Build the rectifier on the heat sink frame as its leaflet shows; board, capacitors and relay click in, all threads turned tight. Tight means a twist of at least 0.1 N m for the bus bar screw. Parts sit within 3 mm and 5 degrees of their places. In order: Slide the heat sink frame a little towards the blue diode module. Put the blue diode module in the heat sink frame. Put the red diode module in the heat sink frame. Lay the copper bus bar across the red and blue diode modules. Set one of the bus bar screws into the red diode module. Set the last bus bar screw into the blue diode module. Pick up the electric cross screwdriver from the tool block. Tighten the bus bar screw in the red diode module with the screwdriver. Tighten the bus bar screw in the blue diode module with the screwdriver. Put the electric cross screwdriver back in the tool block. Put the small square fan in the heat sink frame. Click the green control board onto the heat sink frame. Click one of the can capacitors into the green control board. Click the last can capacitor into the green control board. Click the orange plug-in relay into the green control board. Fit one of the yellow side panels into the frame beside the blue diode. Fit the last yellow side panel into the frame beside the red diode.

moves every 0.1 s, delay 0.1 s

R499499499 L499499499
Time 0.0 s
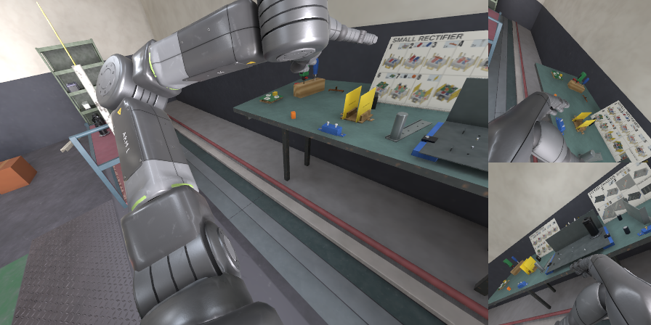C536 R611560244457529586589499545096t515488623i521606624m504606625r487607622l472604602e578606149 L543516357586530542546490412096t515512623i521394624m504394625r487393622l472396602e445518343 E568532

E493501
R500499499 E476505
E450510
E422515
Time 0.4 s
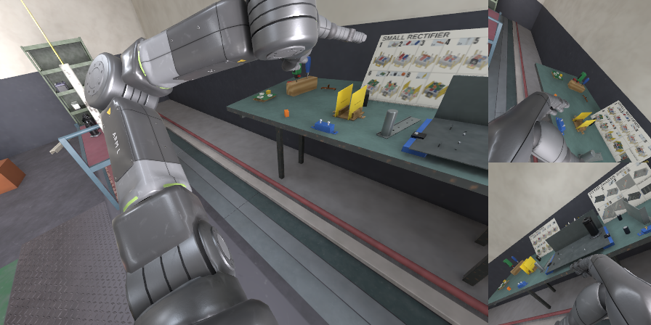C537 R610560250453529583587499550096t515488623i521606624m504606625r487607622l472604602e582606154 L535516360583530546551490415096t515512623i521394624m504394625r487393622l472396602e438518340 E565533

E394520
E370525
E352528
E339531
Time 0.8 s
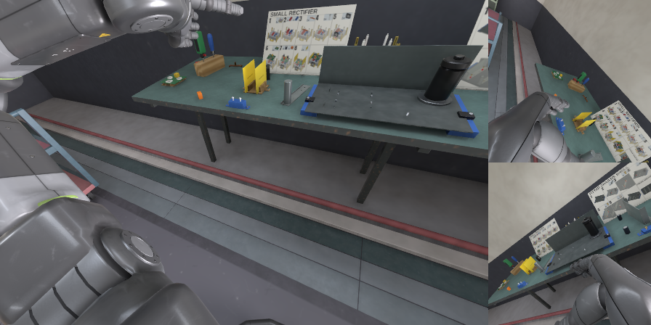C546 R588557298420529552555499584096t515488623i521606624m504606625r487607622l472604602e608603200 L473513362553530579584490447096t515512623i521394624m504394625r487393622l472396602e395515301 E538538

E333532
E334532
E343530
E357527
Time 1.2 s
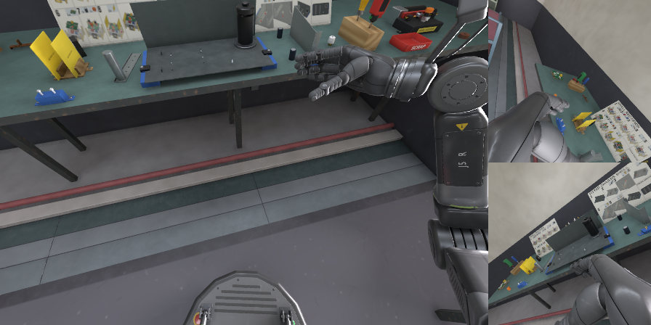C556 R521554341405529487486499599096t515488623i521606624m504606625r487607622l472604602e600599279 L392509313488530595598490516096t515512623i521394624m504394625r487393622l472396602e374512215 E497546

E376524
E401519
E430513
hold
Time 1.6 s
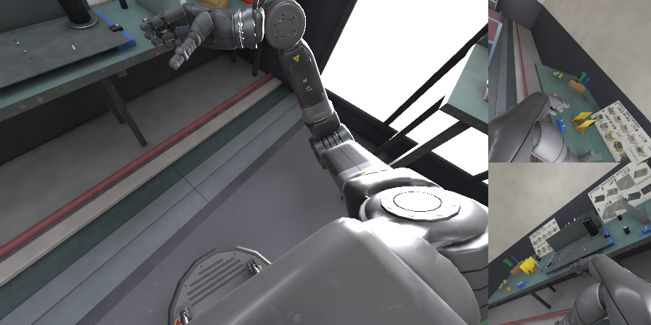C560 R463552338425529441438499579096t515488623i521606624m504606625r487607622l472604602e562598324 L365508249442530576577490563096t515512623i521394624m504394625r487393622l472396602e398510155 E467552

hold
hold
hold
hold
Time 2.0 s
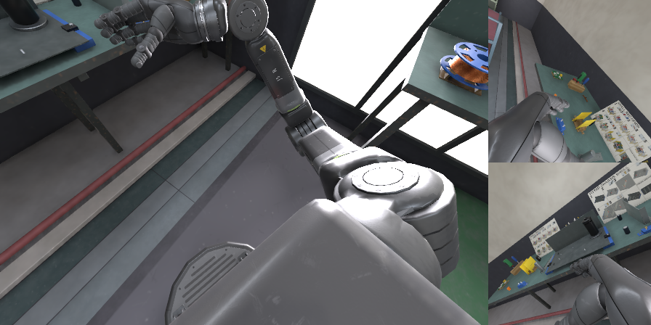C560 R453552334430529434431499573096t515488623i521606624m504606625r487607622l472604602e553598330 L364508236435530570571490570096t515512623i521394624m504394625r487393622l472396602e406510146 E461553

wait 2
L501498500
R501495499e504494501 L502495499e504493499
R501489499e508484501 L502489498e508485497
R502483499501500501500e510477500 L503483498501500501500e510477496
R503479498e510473498 L503479498e510471496
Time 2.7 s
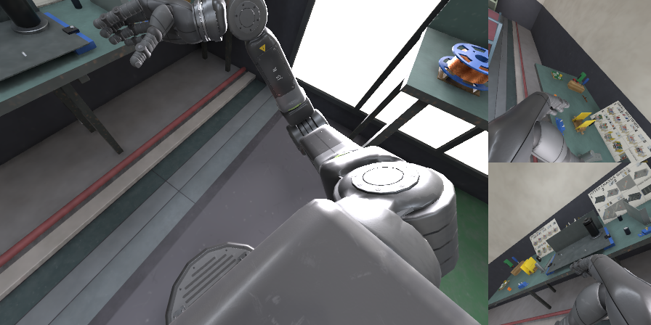C560 R452552335430529434431499572096t515488623i521606624m504606625r487607622l472604602e554597331 L363508237435530570571490570096t515512623i521394624m504394625r487393622l472396602e407509146 E461553

R502476498e508470498 L502476498e511467497
R501472500e506467500 L501472499e512465498
R500476500e505471499 L500476500e509468499
R500479501e504474497 L500479501e507471499
